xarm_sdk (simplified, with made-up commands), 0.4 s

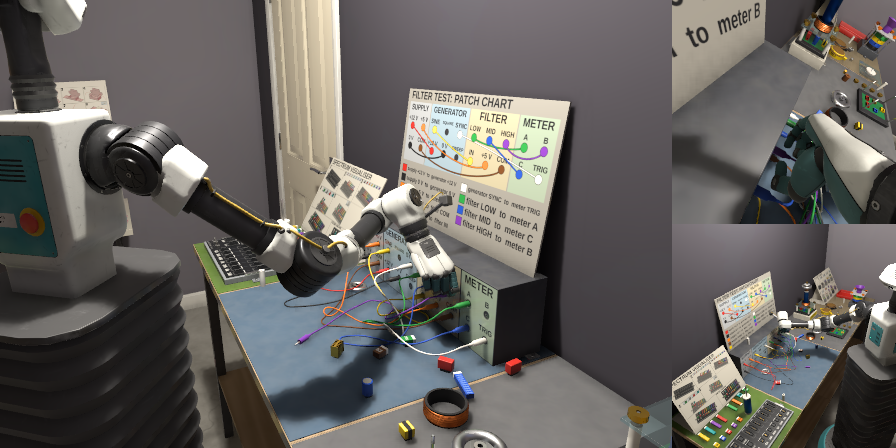R 372 -648 115, 27 -7 -96, -74 -65 -17, 11, tips 17 28 107, 18 66 108, 6 43 72, -10 40 63, -22 39 56. Base. Camera -703 -717 637, 91 27 -32, 27 -96 -3
arm.set_servo_cartesian([371.9, -648.0, 115.3, -170.1, -13.1, -51.3])
arm.set_gripper_position(99)
arm.move_thumb(17.4, 28.4, 106.6)
arm.move_index(17.6, 65.7, 107.7)
arm.move_middle(6.0, 43.4, 72.2)
arm.move_ring(-10.2, 40.1, 63.4)
arm.move_little(-21.7, 39.0, 56.3)
base.move(0.0, 0.0, 0.0)

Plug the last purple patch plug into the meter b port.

arm.set_servo_cartesian([378.2, -600.4, 132.7, -167.9, -4.8, -26.8])
arm.set_gripper_position(97)
arm.move_thumb(17.1, 28.4, 106.4)
arm.move_index(17.6, 65.4, 107.6)
arm.move_middle(5.8, 43.6, 73.8)
arm.move_ring(-10.2, 40.2, 65.3)
arm.move_little(-20.6, 38.6, 58.9)
base.move(-0.1, 0.1, 0.0)
